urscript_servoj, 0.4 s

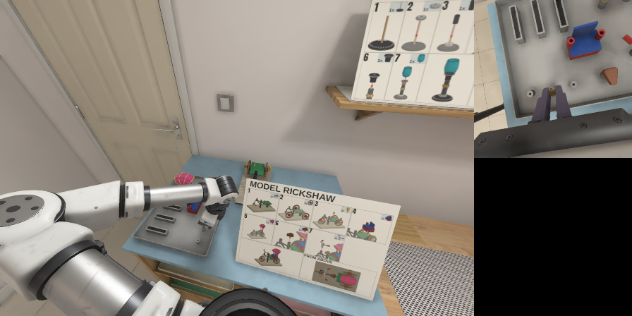R joints -82 108 104 137 104 86 -141, 561 188 66, 3 41 -91, 100 -8 0, 11. Torso joints 662. Base. Head 9 38. Camera 255 13 626, 78 12 -62, 16 -99 0
servoj([-1.4320, 1.8824, 1.8154, 2.3921, 1.8124, 1.5082, -2.4644])
rq_move(229)
set_torso([0.662])
set_base([0.000, 0.000, 0.0000])
set_head([0.1557, 0.6630])

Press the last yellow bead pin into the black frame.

servoj([-1.2862, 1.8838, 1.6827, 2.1468, 1.5504, 1.5570, -2.2942])
rq_move(255)
set_base([0.000, 0.000, -0.0001])
